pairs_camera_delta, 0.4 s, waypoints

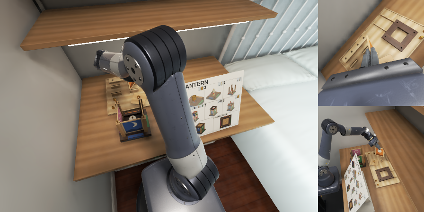R -156 -191 724, 23 -9 97, 94 28 -20, 3. Base. Camera 655, 0 -60 -80

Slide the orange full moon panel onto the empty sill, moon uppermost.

position x=+9 y=+9 z=-26 rotation rx=-0.9 ry=-16.5 rz=-20.6 grip=-3
